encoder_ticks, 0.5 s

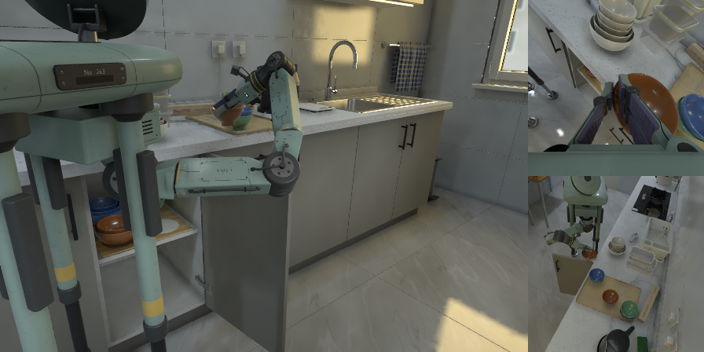R joints 63 85 -46 97 -42 99 -61, 629 -7 952, -9 81 -58, 91 30 28, 8. Torso joints 433. Base. Camera -392 -631 1150, 86 39 -34, 42 -91 2
2765,3013,1524,3148,1568,3173,1355,8,433,0,0,2048

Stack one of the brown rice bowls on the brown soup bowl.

2899,2869,1503,3351,1607,3228,1333,0,434,0,0,2048
